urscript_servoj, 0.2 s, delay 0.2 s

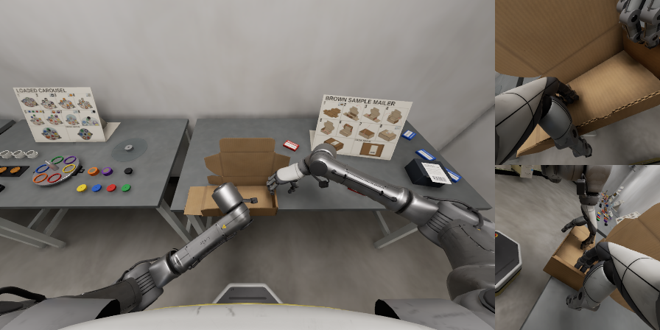R joints 32 48 -48 113 76 -62 -35, 518 -147 83, 0 1 -100, 3 100 1, 57, tips 13 17 134, 25 91 135, 7 91 135, -11 90 131. L joints 12 12 -50 110 -8 -95 62, 475 57 26, -16 -3 -99, -98 -15 16, 94, tips 10 4 134, 25 -106 136, 7 -106 134, -11 -107 132. Torso joints 827. Base. Head 0 50. Camera 126 -1 722, 64 0 -76, 0 -100 0
servoj([0.5636, 0.8457, -0.8442, 1.9675, 1.3342, -1.0735, -0.6181]) # right
rq_move(114) # right
set_thumb([0.013, 0.017, 0.134]) # right
set_index([0.025, 0.091, 0.135]) # right
set_middle([0.007, 0.091, 0.135]) # right
set_ring([-0.011, 0.090, 0.131]) # right
servoj([0.2093, 0.2144, -0.8667, 1.9229, -0.1341, -1.6552, 1.0765]) # left
rq_move(25) # left
set_thumb([0.010, 0.004, 0.134]) # left
set_index([0.025, -0.106, 0.136]) # left
set_middle([0.007, -0.106, 0.134]) # left
set_ring([-0.011, -0.107, 0.132]) # left
set_torso([0.827])
set_base([0.000, 0.000, 0.0000])
set_head([0.0005, 0.8717])

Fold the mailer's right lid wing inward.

servoj([0.5566, 0.8928, -0.7568, 1.9620, 1.4338, -1.0797, -0.4332]) # right
rq_move(124) # right
set_index([0.025, 0.087, 0.135]) # right
set_middle([0.007, 0.087, 0.135]) # right
set_ring([-0.011, 0.086, 0.131]) # right
servoj([0.2110, 0.2106, -0.8418, 1.8907, -0.0689, -1.6559, 1.0622]) # left
rq_move(7) # left
set_index([0.025, -0.107, 0.135]) # left
set_middle([0.006, -0.119, 0.137]) # left
set_torso([0.826])
set_base([0.000, 0.000, -0.0002])
